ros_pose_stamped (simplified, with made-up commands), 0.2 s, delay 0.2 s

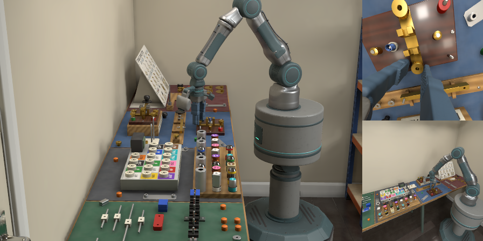R 496 136 799, 1 0 -100, 63 77 0, 31. Base. Camera 842 2542 1626, -11 -94 -32, -99 12 -1
pose: {position: {x: 0.4956, y: 0.1362, z: 0.7994}, orientation: {x: 0.336, y: 0.942, z: -0.001, w: 0.003}}
gripper: {position: 0.0307}
base: {forward: 0.0000, left: 0.0000, turn_left: 0.000}

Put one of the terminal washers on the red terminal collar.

pose: {position: {x: 0.5031, y: 0.1206, z: 0.8259}, orientation: {x: 0.387, y: 0.922, z: 0.002, w: 0.006}}
base: {forward: 0.0000, left: -0.0002, turn_left: 0.000}
